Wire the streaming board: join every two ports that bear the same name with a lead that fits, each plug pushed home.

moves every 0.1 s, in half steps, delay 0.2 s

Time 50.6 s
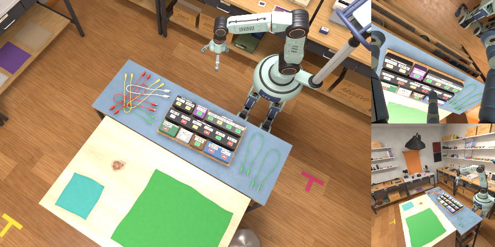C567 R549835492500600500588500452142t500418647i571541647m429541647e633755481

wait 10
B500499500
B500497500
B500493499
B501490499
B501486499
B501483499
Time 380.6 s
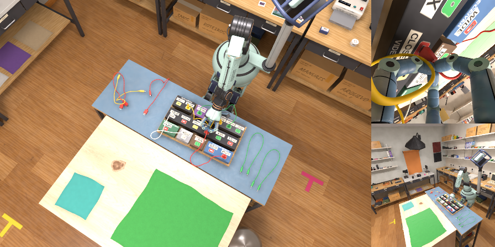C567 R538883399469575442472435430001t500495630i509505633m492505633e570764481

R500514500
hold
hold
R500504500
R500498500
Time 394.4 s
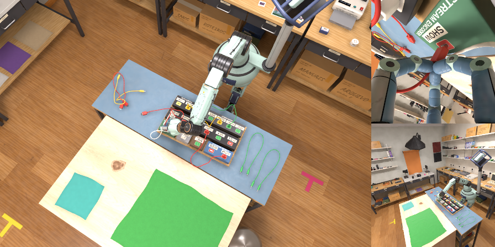C567 R476882405439572534467516407001t500493633i508504629m494507634e550798452

R498524501t500512491i492496495m516487486
R498522501
R500518500
hold
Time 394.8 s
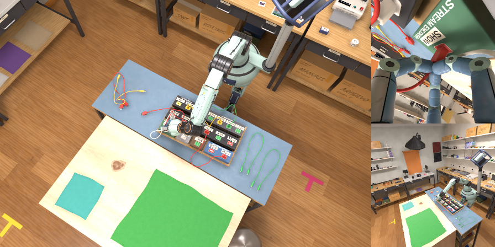C567 R477884405439571534467516407001t500492633i507503628m494507634e550799452

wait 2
R499508498
R499498498i493497495m515488486
R499494498t500508493i496498497m510491490
R502494499t500500497i500501501m501496496
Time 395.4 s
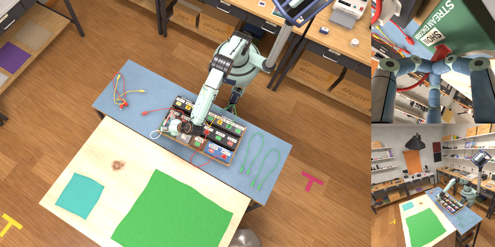C567 R477883405439572534467516407000t500492633i507503629m494507634e550799452

R503492498t500488500i509506503m489503498
R505488496t500487501i509507504m487504499
R511482494t500488500m488504501
R515478493t500496499m495502501
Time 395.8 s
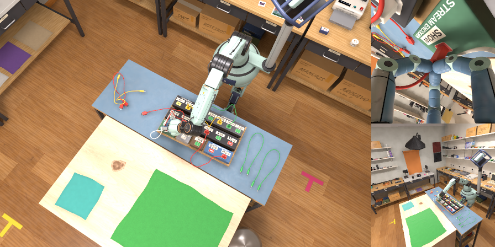C567 R477883405439572534467516407005t500489633i509505630m493506632e550798452

R521466488t500500499
R525454486497500500500i501500500
R518448494488504501500t500501500
R508450501481508502500
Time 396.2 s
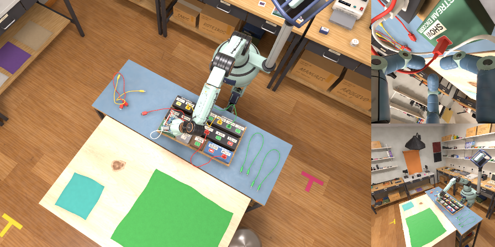C567 R480877403439572534468516407024t500479633i517510633m482510633e552796453

R497460510475514504500
R491472515470518503500
R488482520468520502500
R486486521468522502500
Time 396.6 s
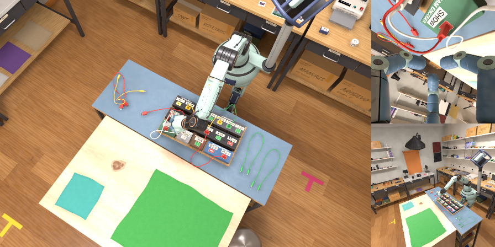C567 R482867403439574528462504408024t500480633i517510633m482510633e554788458

R484492522470524501500
R484496522472524499500
R482498522472524499500
R480500523472526499500
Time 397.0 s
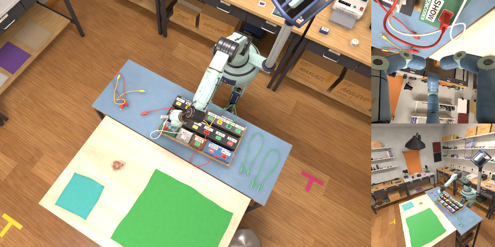C567 R479864407442579520448482417024t500480633i517510633m482510633e554781464

R480502523472526499500
R482504522473526501500
R481506525474526500500
R481506525473526498500
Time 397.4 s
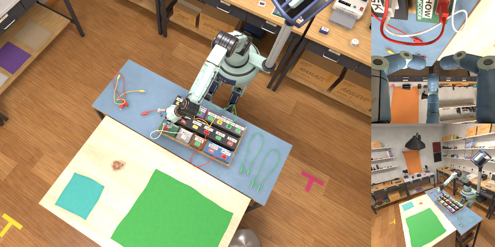C567 R476864411445582514435468431024t500480633i517510633m482510633e552777470

R480508523473526498500
R480510523474526500500
R479512524474528500500
R479512524473528498500
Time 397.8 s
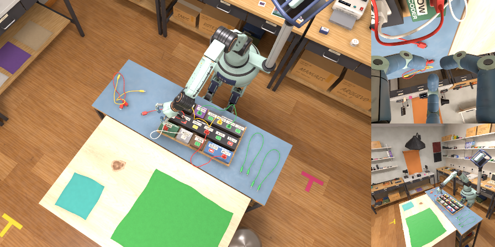C567 R471866417448585507422455456024t500480633i517510633m482510633e551775474

R479512522475528497500
R480514523476528499500
R480516523476528499500
R479516524475528497500
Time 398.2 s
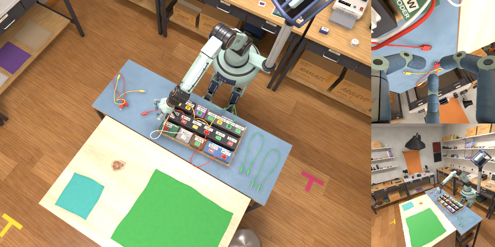C567 R467868422449586501415450483024t500480633i517510633m482510633e549773477

R477516523475530497500
R477518523476530499500
R479522522478528497500
R479524522478528497500
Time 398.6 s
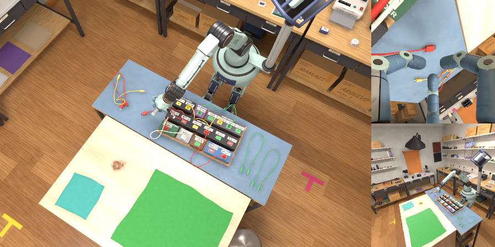C567 R462872427451587496413451511024t500480633i517510633m482510633e547773480

R477526523478530497500
R477528523476530496500
R477530523476530496500
R476534521476530496500
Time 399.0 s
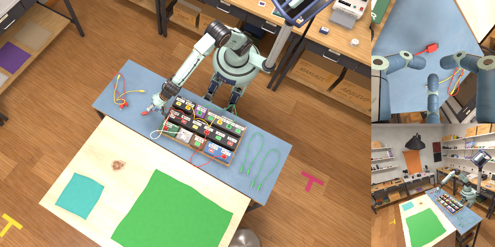C567 R457877431451587492418457538024t500480633i517510633m482510633e543774481

R476540518479530496500
R478546517479528496500
R480546513485520497500
R485542507492512496500
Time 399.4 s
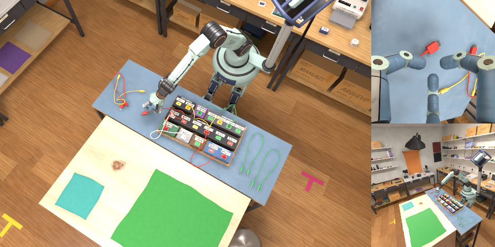C567 R452885436452587488428468562024t500480633i517510633m482510633e538777482

R491526502
hold
R500500500500500500500
hold
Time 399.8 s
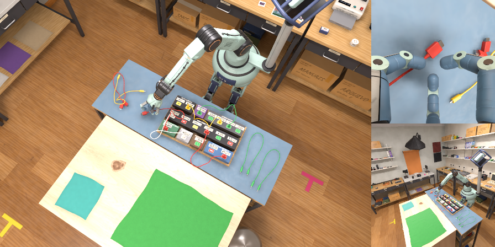C567 R449893437453587486434475571024t500480633i517510633m482510633e533782481

hold
R495518497501510507500
R489534493498518514500
R488542491497516512500
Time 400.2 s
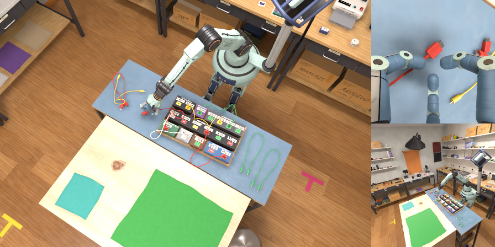C567 R449893437452587487435475572024t500480633i517510633m482510633e533782481

R489542493497512510500
R492532499
R497520500
hold
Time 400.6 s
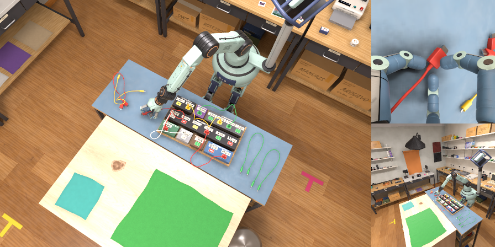C567 R446902436444582491446471579024t500481632i517510633m482510633e531788476

Rt500504501i495497500m504497500
hold
Ri495497500
Rt500504501i495497500m503496500
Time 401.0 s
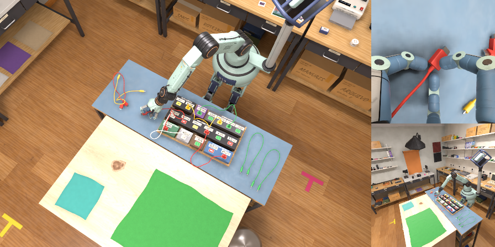C567 R446902436444582490446472579019t500483632i515509633m485510632e530789475

Ri495497500m503496500
Rt500504500i499500499m503497500
Rt500499500m500499500
Rt500503498i493497497m505497497
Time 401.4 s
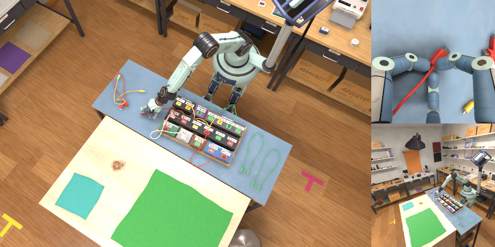C567 R446902436444582490446472579011t500487632i513506633m488508633e530789475

R495506504t500503498i493497497
R497496502i494497497m504497497
R496486501
R497476500m503498498
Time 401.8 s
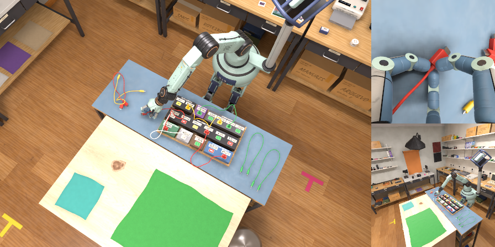C567 R446902436444582491446471579009t500487632i511506632m490507632e530789475

R500468500t500503499i497499499m503497498
R500462500i497499499m504497498
R500468500t500504498i497498498m504497497
Rt500504498i496498498m506496496
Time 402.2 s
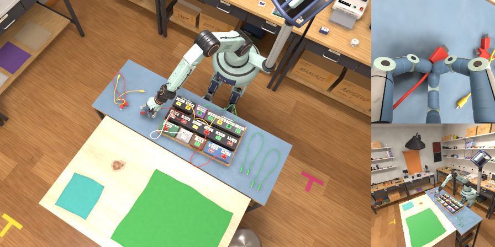C567 R446898436443582491446471579003t500489631i506504630m492506631e532786477

Rt500505497i495497497m507495495
Rt500506497
Rt500507496i494497496m508494494
R502486499497504500500m509494494
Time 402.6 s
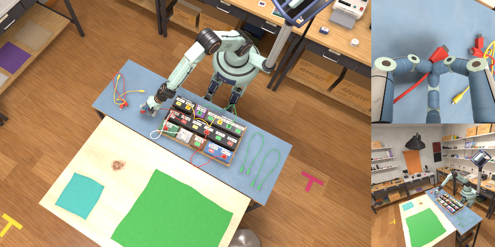C567 R446894436444582491446471579001t500490632i505503630m492506632e533784478

R506462498493508501500i493496495m509494493
R512448496486514498500
R516448495479520493500
R521454494474524490500
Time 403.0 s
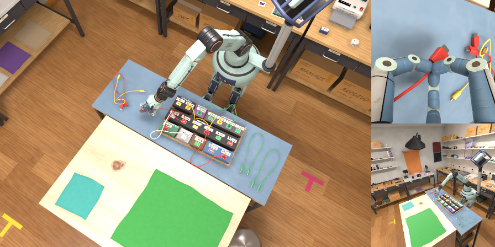C567 R447888436443582491449474582001t500490632i505503630m492506632e535782479

R522462493473524488500
R525466493475524487500
R527470492476524486500
R525474490475524487500
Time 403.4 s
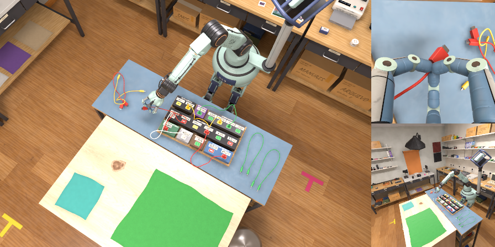C567 R451879434447583484463494593001t500490632i505503630m492506632e540775483

R525478490473524485500
R527478492475524484500
R527480492475524484500
R527482492475522484500
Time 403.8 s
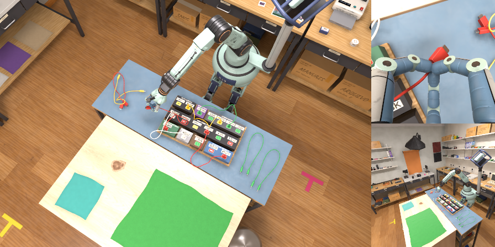C567 R457874432453585477481516597001t500490632i505503630m492506632e544771486

R527484492476522483500
R528484491476524483500
R528486491476524483500
R528486491474522483500
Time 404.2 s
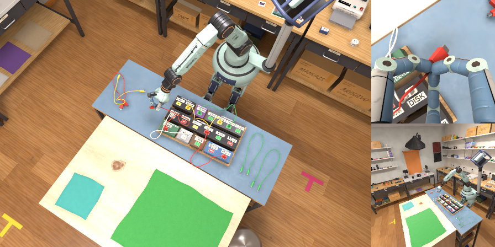C567 R463870430458586469501534594001t500490632i505503630m492506632e548768489

R529490492475522481500
R528488491476524483500
R528490491476524483500
R528492491475522481500
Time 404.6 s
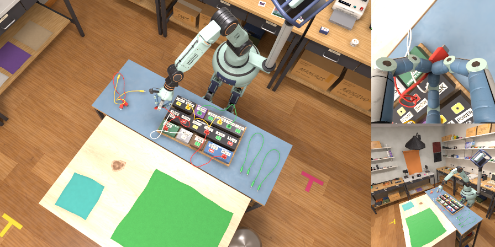C567 R470867428463584460522549584001t500490632i505503630m492506632e551765491

R529492492475522481500
R529494492478524482500
R528494491478524482500
R530496489478524482500
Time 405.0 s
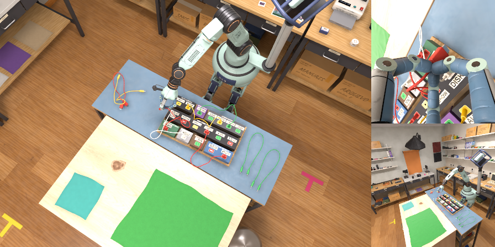C567 R476865425466581451543559568001t500490632i505503630m492506632e554763494

R531496491478524482500
R531498491477524480500
R531500491477524480500
R530502489480524480500
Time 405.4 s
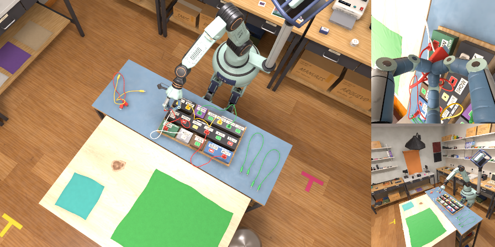C567 R483864423468577444562561549001t500490632i505503630m492506632e557761495

R531502491480524480500
R531504491481524479500
R533506490481526479500
R533508490482526481500
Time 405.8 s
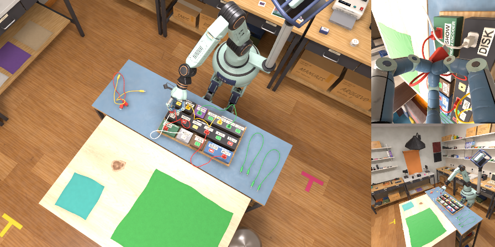C567 R489864421468572438578557526001t500490632i505503630m492506632e560760496

R533512490484526480500
R533516490484526480500t500507495
R533520490486528478500t500508495m510493492
R531528488488528479500
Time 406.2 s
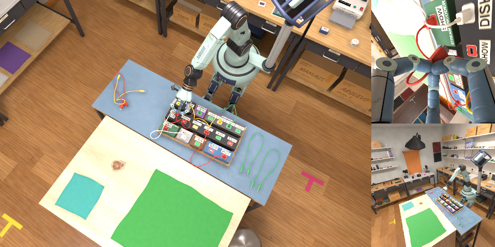C567 R496866419466569436589546503001t500490632i505503630m492506632e562759496

R530538489490528477500i492495494m511493491
R524544491494524479500t500509494i490494493m512492490
R515544496499514486500t500511493i489494492m514491489
R507534499501506492500t500509493i491495493m512492490
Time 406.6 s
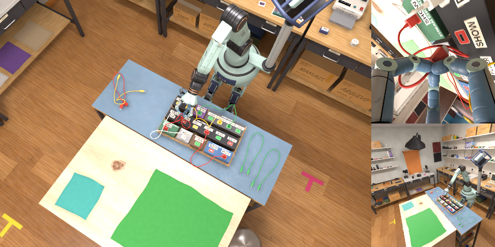C567 R503873416464569437593530481001t500490632i505503630m492506632e562760493

R502516499t500508495i493496495m510493492
hold
R500500500
Ri492495494
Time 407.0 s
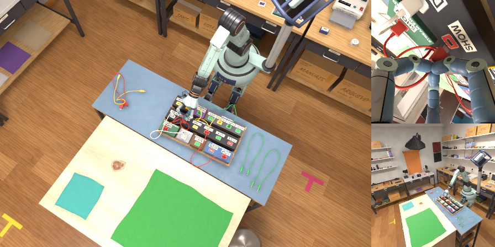C567 R504879416465571439594525476001t500491633i505503631m492506633e559763489

hold
R500500500501498502500
R498500501498488504500
R498500504494478505500
R498502504494472505500
R498502504494472505500
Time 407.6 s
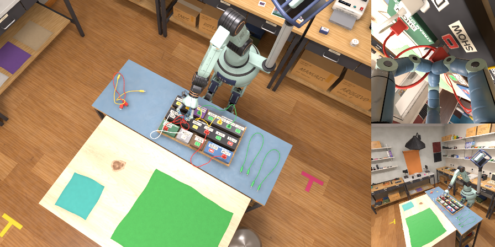C567 R504879416467570437594527480001t500491633i505503631m492506633e559763489

R500502503495482504500
hold
hold
hold
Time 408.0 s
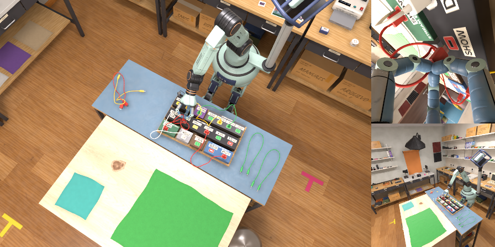C567 R504879417476567430595530496001t500491633i505503631m492506633e555764490

R499500498504512499500
R500498497509526498500
R503498498509532498500
R504500499509530498500t500509494m511492491
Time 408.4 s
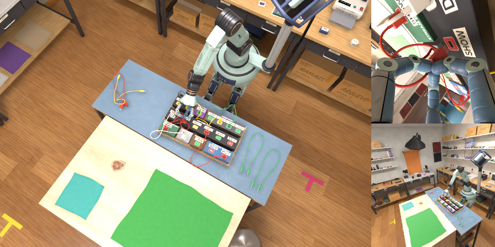C567 R504879416472568432595530491001t500491633i505503631m492506633e556764489

R503500500506518498500t500508494m511493492
hold
R500500500
hold
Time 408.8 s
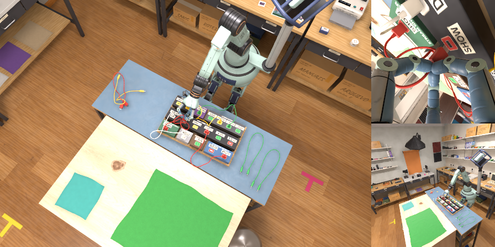C567 R504879417463572441593529476001t500491633i505503631m492506633e560763489

hold
R497500502497490502500
R495502504492478503500
R498504504490472500500
R499504506492472499500
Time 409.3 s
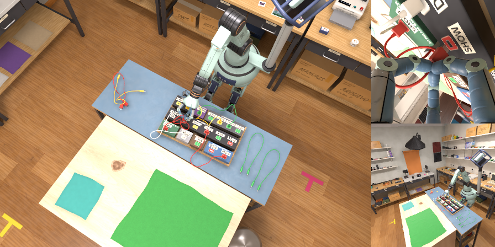C567 R504879417464571440593529478001t500491633i505503631m492506633e560763489

R500506503494482499500t500509494m511492491
R500510500m511493491
R500510497
R501508494
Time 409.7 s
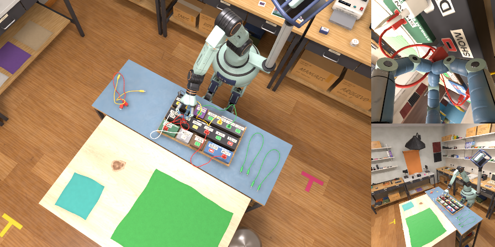C567 R504880417475568431596529494001t500491633i505503631m492506633e555764489

R501506494
R502506496
R502508499
R500512503i491495493m512492490
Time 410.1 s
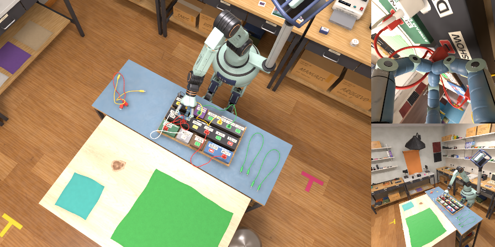C567 R504881416475567430596529494001t500491633i505503631m492506633e554765488

R500516503t500510492i490494492m513491489
R498520501t500511492i489493491m514491488
R498524501t500512491m515491487
R498528501
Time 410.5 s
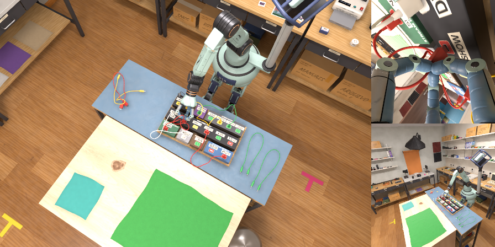C567 R504882416475567430595529494001t500490633i504503630m491505633e553766488

R499530498
R498502497500500500500
R496502495502500499500
hold
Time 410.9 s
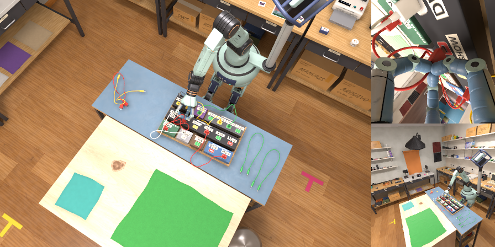C567 R505883417475566429595530494001t500490632i504502629m491505632e553766487

Rt500512492i489493491
hold
hold
hold
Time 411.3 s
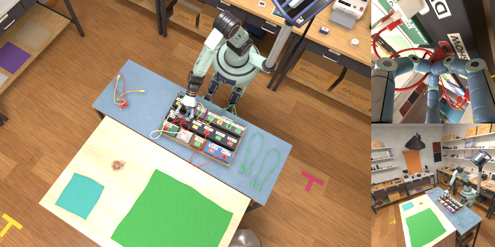C567 R504882416475567430595529494001t500490633i504503630m491505633e553766487

R498502501
R498496501502500499500
R500494500502502499500
R501494502500510500500t500509493i491495493m513492490
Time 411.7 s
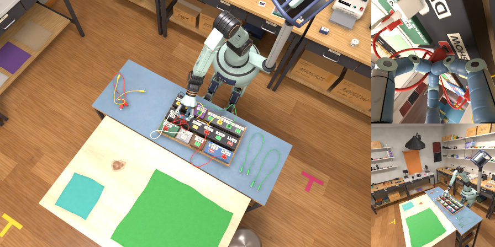C567 R504882417475567430595529494001t500490633i504503630m491505633e553766488

R504496505500518500500t500509494i492495494m512493491
R505498503500522500500
R504498505501518502500
hold
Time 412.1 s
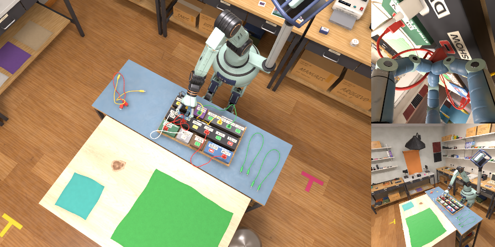C567 R504881417470567432595529487001t500491633i504503631m492506633e555765488

R500502500
R500506500
R500506500
R499506498
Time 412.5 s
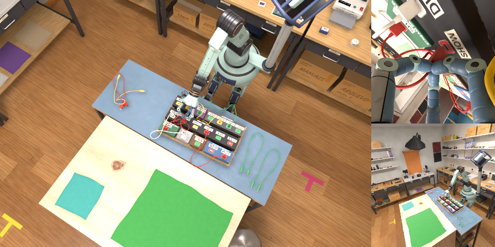C567 R504881418465567435593529480000t500491633i504503631m492506634e557764488

R499506498
R499510498
R500512500500502500500t500510493i491494493m513492490
R500514500t500511492i490494492m514491488
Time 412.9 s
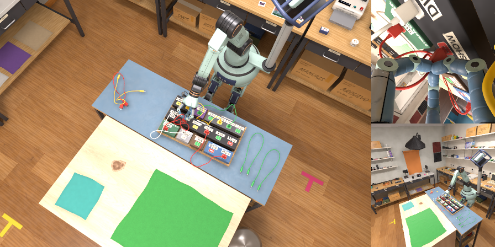C567 R504882417465567435593529480000t500491633i504503631m492506633e556765487

R502518499t500512491i488493490m516490486
R502520499
R500524500m516491487
R499526498
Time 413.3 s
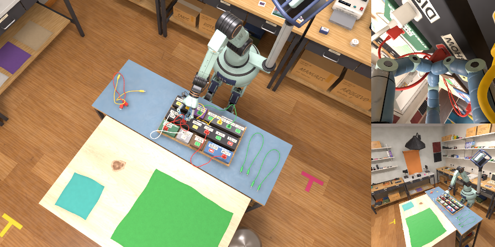C567 R504883417464567435593530479001t500491633i504503630m491505633e556765486

R500522500
hold
hold
R500508500
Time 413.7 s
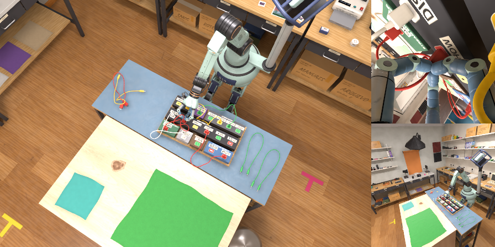C567 R504884417464566435593530479001t500490633i504503630m491505633e555766485

R500498500t500512492i489493491
R498494501t500508494i493496495m511493491
R500494503t500501497i502501499m503498496
R501492504t500490500i512506501m492504498
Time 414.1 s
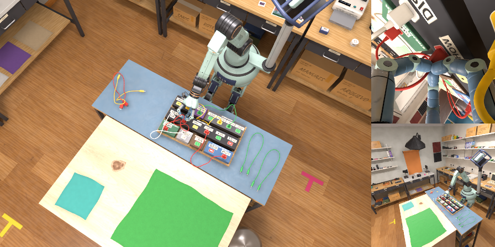C567 R504884417464567435593530479000t500491633i504503631m491505633e556766486

R503490508t500488501i513507502m490504499
R506484511t500490500m490505500
R508478514t500497500m496502501
R512466521
